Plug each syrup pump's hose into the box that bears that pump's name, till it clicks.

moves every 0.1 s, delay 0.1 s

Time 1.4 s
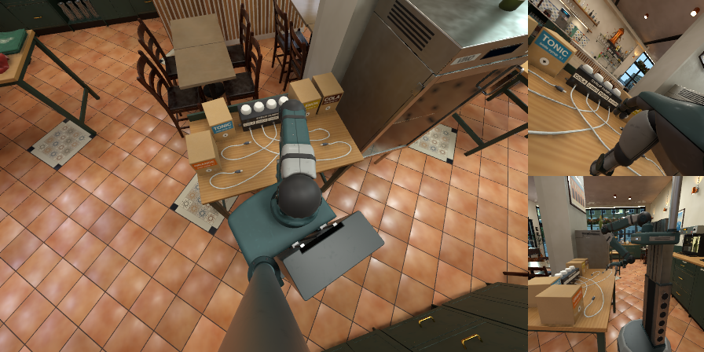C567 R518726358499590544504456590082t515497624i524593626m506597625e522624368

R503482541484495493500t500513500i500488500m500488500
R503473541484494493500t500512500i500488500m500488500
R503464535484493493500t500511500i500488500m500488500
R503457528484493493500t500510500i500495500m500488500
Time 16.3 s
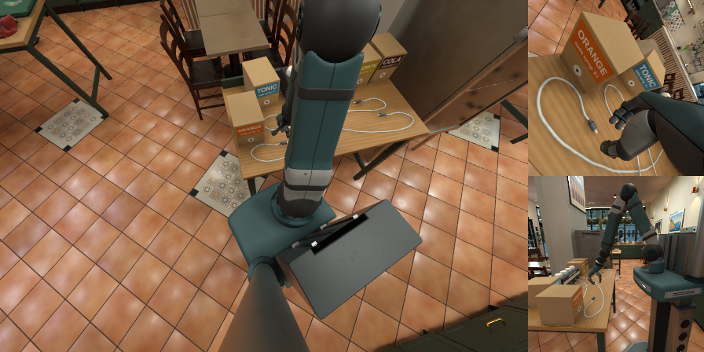C567 R521671379528596494463517591032t515523625i523570625m506570625e520533319

R500535516515501500500
R499530511513500500500
R499524507511500500500
R499517504509500500500
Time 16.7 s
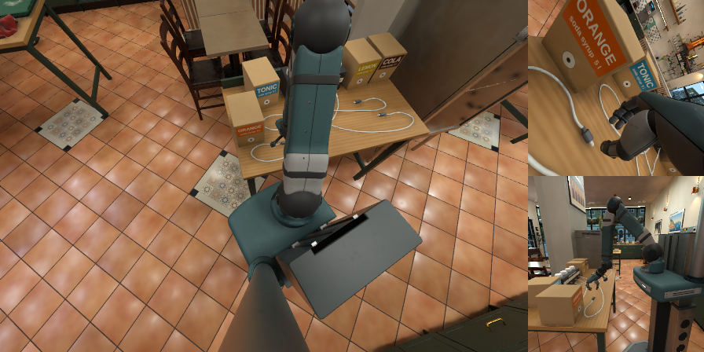C567 R521685386528595512464499593032t515523625i523570625m506570625e520545339

R500511502506500500500
R500506501
hold
hold
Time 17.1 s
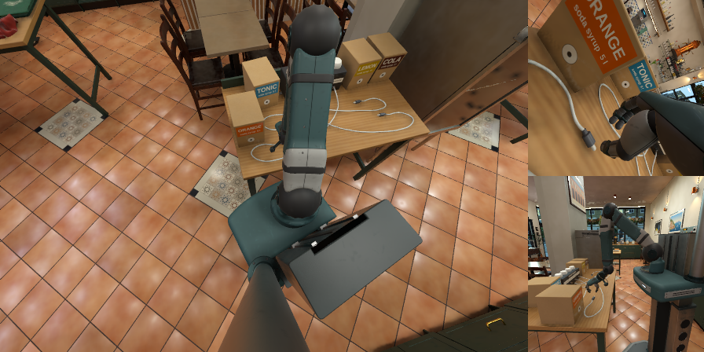C567 R521689388528594519464492593032t515523625i523570625m506570625e520552346

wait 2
R500510502
R501521504501501500500
R501525505
R501524504
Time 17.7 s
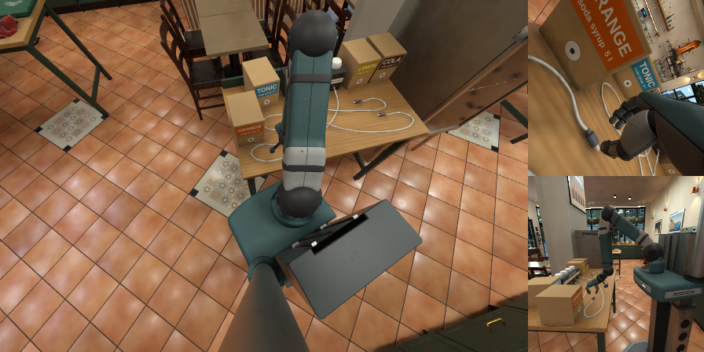C567 R521693388528594519464492593032t515523625i523570625m506570625e520557350

R501519502
R501514501
R500511500
R500511499
